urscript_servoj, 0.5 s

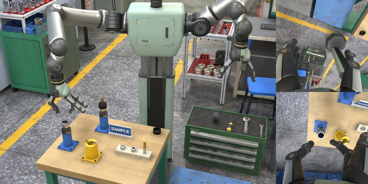R joints 122 50 -134 86 -71 24 32, 565 -404 207, 0 5 -100, 0 100 5, 44, tips 0 -32 145, 23 101 131, 0 30 146, -23 101 131. L joints -8 132 13 121 -68 36 -134, 413 396 334, 0 0 -100, 0 -100 0, 126, tips 0 76 145, 23 -74 147, 0 -74 147, -23 -74 147. Torso joints 805. Base. Camera 1929 85 1087, -87 -9 -49, -9 100 -2
servoj([2.1306, 0.8640, -2.3382, 1.5067, -1.2437, 0.4126, 0.5670]) # right
rq_move(165) # right
set_thumb([0.000, -0.032, 0.145]) # right
set_index([0.023, 0.101, 0.131]) # right
set_middle([0.000, 0.030, 0.146]) # right
set_ring([-0.023, 0.101, 0.131]) # right
servoj([-0.1392, 2.2969, 0.2333, 2.1074, -1.1840, 0.6230, -2.3380]) # left
rq_move(0) # left
set_thumb([0.000, 0.076, 0.145]) # left
set_index([0.023, -0.074, 0.147]) # left
set_middle([0.000, -0.074, 0.147]) # left
set_ring([-0.023, -0.074, 0.147]) # left
set_torso([0.805])
set_base([0.000, 0.000, 0.0000])

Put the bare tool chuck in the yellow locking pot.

servoj([1.9303, 0.8885, -2.2450, 1.4646, -1.1855, 0.3144, 0.5500]) # right
set_thumb([0.000, -0.032, 0.146]) # right
set_index([0.023, 0.103, 0.129]) # right
set_ring([-0.023, 0.103, 0.129]) # right
servoj([-0.1404, 2.2943, 0.2319, 2.1095, -1.1826, 0.6190, -2.3368]) # left
set_torso([0.806])
set_base([0.000, 0.000, 0.0003])
